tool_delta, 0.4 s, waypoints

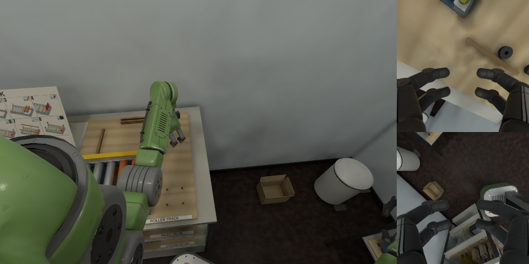R 553 616 129, 0 100 0, -53 0 -85, 42, tips 19 -29 131, 18 29 131, -18 29 130, -18 -29 130. L -115 685 502, 0 100 0, -60 0 80, 41, tips 19 29 131, 18 -29 131, -18 -29 130, -18 29 131. Base. Head 24 52. Camera 1646, 0 79 61, 100 0 0

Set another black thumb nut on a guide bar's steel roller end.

R500500500500500500499i500500500m500501499r500500499 L547596533500500556500t500499500i500500500m500500500r500500499 B500500500
